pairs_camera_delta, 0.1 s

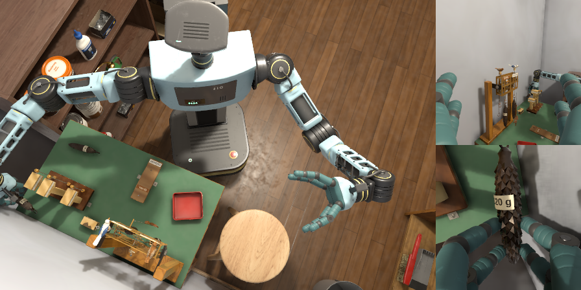R -728 176 1155, -10 44 89, -60 69 -41, 19, tips 18 -15 134, 19 21 135, -19 20 135, -19 -9 132. L 209 137 792, -96 14 -23, -20 -94 27, 112, tips 19 66 131, 19 -66 131, -19 -66 131, -19 66 131. Base. Camera 1237, 0 -28 -96

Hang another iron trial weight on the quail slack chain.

R: position x=+0 y=-17 z=-49 rotation rx=-0.4 ry=-0.3 rz=+0.6 grip=-15 thumb thumb_x=+0 thumb_y=+9 thumb_z=-3 index index_x=+0 index_y=-14 index_z=-4 middle middle_x=+0 middle_y=-11 middle_z=-3 ring ring_x=+0 ring_y=+10 ring_z=-4 | L: position x=+0 y=+0 z=+0 | base forward=+0 left=+0 turn_left=+0.0
